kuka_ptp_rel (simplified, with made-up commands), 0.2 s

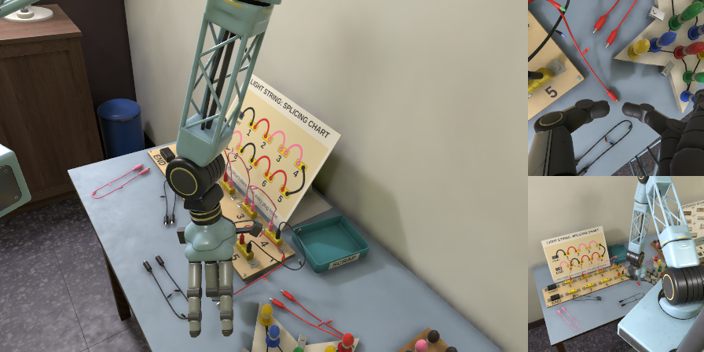R joints 37 60 8 132 -130 27 -110, 405 -272 59, -3 -26 -96, -88 -45 15, 18, tips 0 -22 158, 30 125 156, 0 20 160, -30 124 157. Torso joints 708. Base. Camera -15 -559 751, 70 36 -61, 52 -85 9

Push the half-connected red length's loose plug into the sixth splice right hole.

PTP_REL {A1 0.05, A2 -0.02, A3 0.05, A4 0.08, A5 -0.07, A6 0.09, A7 0.07}
GRIP(18.5)
